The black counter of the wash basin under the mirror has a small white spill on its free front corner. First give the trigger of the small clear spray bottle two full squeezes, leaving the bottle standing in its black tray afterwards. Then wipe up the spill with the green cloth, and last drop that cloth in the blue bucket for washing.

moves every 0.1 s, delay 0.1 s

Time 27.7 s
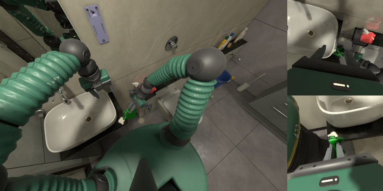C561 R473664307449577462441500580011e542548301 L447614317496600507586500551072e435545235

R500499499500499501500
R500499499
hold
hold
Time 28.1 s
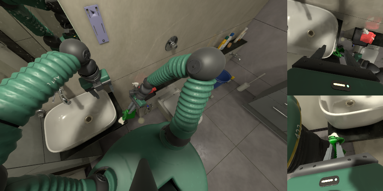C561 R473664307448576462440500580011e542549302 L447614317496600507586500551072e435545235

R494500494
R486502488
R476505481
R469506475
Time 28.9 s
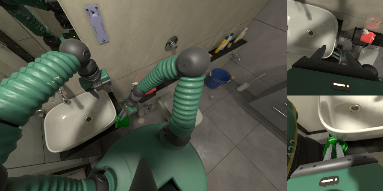C561 R457669295449577461440500580011e535553309 L447614317496600507586500551072e435545235

R499514494
R504512493
R513507492
R520504494
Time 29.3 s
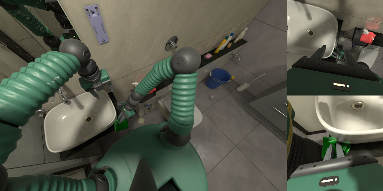C561 R457674293448576461440500580011e536557315 L447614317496600507586500551072e435545235

R518503504
R512503515
R501503522
R491503522
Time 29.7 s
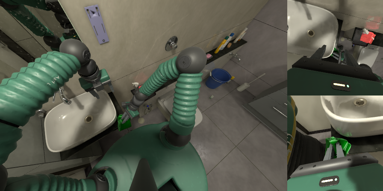C561 R462674297448576460439501580011e538557315 L447614317496600508586500551072e435545236

R482503517
R478503509e483504504
R483503496e487503502
R491503484
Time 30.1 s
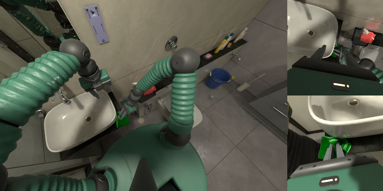C561 R455674300449576460439501580011e532558315 L447614317496600507586500551072e434545235

R501503477
R510502476
R519502482
R522503492
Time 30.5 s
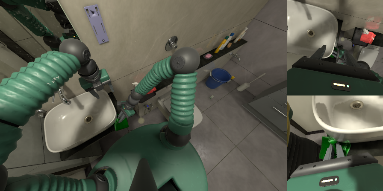C561 R457674293448576462440499580011e537557314 L447614317496600507586500551072e435545235

R517503506
R508502517
R497503523
R488503522
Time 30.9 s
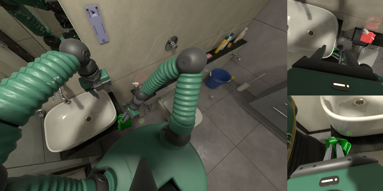C561 R462674296448576460440500580011e538557315 L447614317496600508586500551072e435545235

R481503514
R478503505
R485502492
R494501482
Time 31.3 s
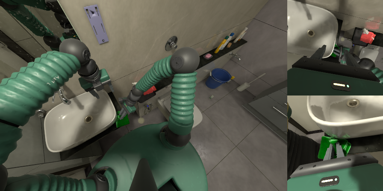C561 R455674300449577461439500580011e533558315 L447614317496600507586500551072e434545235

R503493483
R509484491e506485481
R514477502e507480473
R518475512e509481473 L500498498
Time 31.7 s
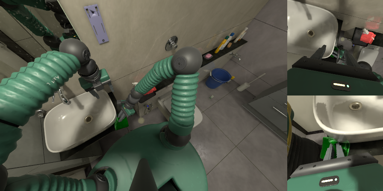C561 R457670296449577462440500580011e536552307 L447614317496600507586500551072e435545235

R526481523
R532487532
R535492537
R534494536
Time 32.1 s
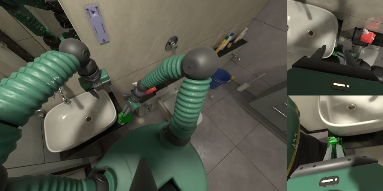C561 R468663307448576461440500580011e542549303 L447614317496600507586500551072e435545235

R527496527
R518497518
R509498509
hold
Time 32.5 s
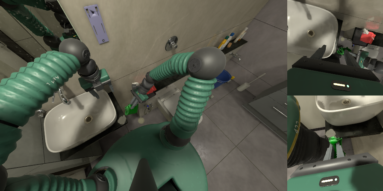C561 R478662317449576461440500580011e545550303 L447614317496600507586500551072e435545235

hold
hold
hold
hold
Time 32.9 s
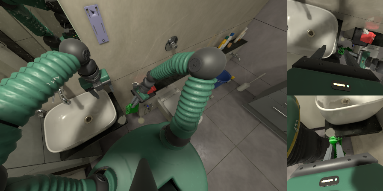C561 R478662317449577461440500580011e545550303 L447614317496600507586500551072e435545235

hold
hold
B498499500
B494495500
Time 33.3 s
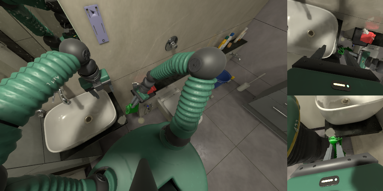C561 R478662317449577461440500580011e545550303 L447614317496600507586500551072e435545235

B489490500
B483485500
B477481500
B472477500
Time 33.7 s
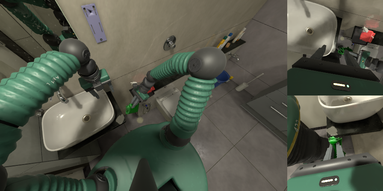C561 R479662317449577461440500580011e548550303 L448614317496600507586500551072e438544234

B468473500
B463469500
B459465500
B455463500
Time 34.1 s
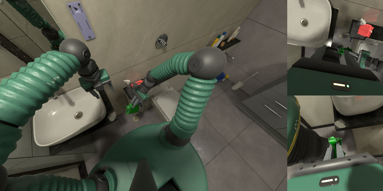C561 R479662317449577461440500580011e549550302 L448614317496600507586500551072e439544234

B452460501
B450458501
B448456500
B447456500
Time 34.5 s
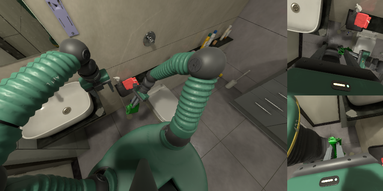C561 R478662317449577461440500580011e549550302 L447614317496600507586500551072e439544234

B446455500
B446455500
B446455500
B447456500
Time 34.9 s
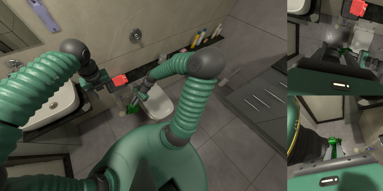C561 R478662317449577461440500580011e548550302 L447614317496600507586500551072e439545234

B449457500
B452459500
B455462500
B458465500
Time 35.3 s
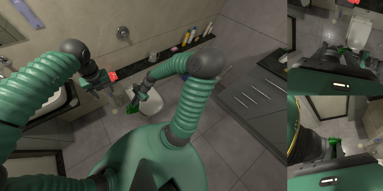C561 R478662317449577461440500580011e547550303 L447614317495600507586500551072e437545234

B461468500
B466471500
B471475500
B475479500
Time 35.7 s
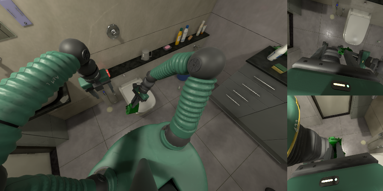C561 R477662317449577461440500580011e545550303 L447614317495600508586500551072e436545234

B480484500
B487489500
B493494500
B497497500
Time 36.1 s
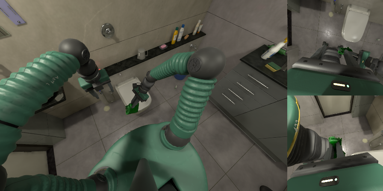C561 R477662317448576461440500580011e543550304 L446614317495600508586500551072e434545235

B500496500
B503492500
B504486500
B505480500
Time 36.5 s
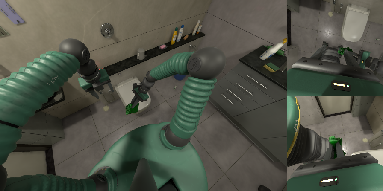C561 R479662318449577461440500580011e546550305 L448614317496600508586500551072e437545236

B507475500
B508471500
B509467500
B510462500
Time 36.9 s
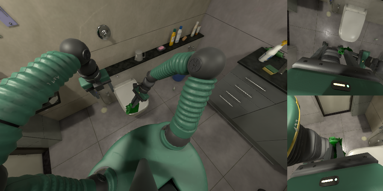C561 R479662318449577461440500580011e547550306 L448614317496600507586500551072e437545237

B512457500
R502499500 B513453500
B514450499
B514446499
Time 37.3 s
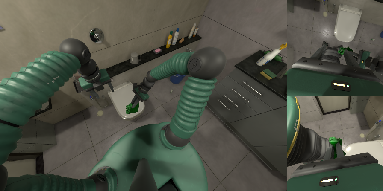C561 R479662318449577461440500580011e548550306 L448614317496600508586500551072e438545238

B515442500
B516439500
B517437500
B518435499
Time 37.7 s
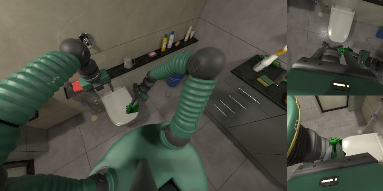C561 R479662318449577461440500580011e548550307 L448614317496600508586500551072e438545238

B518433499
B518432500
B519431500
B519430499
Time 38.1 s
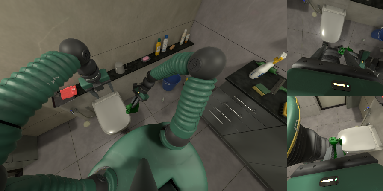C561 R478662317449577461440500580011e545550304 L447614317496600507586500551072e435545235

B519429499
B519429500
B519430500
B518431499
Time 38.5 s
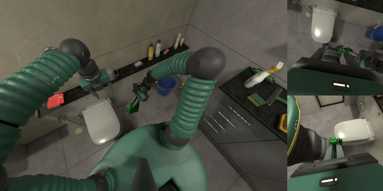C561 R478662317449577461440500580011e547550306 L447614317496600507586500551072e438545238

B518433499
B518434500
B517436500
B516439500
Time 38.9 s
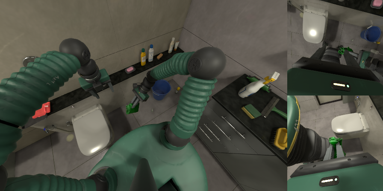C561 R478662317449577461440500580011e547550306 L447614317496600507586500551072e438545237

B516442500
B515444499
B514448499
B513452500
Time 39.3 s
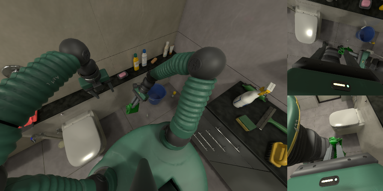C561 R478662317449577461440500580011e546550305 L447614316496600507586500551072e437544236

B512456500
B510460500
B509465500
B508469500
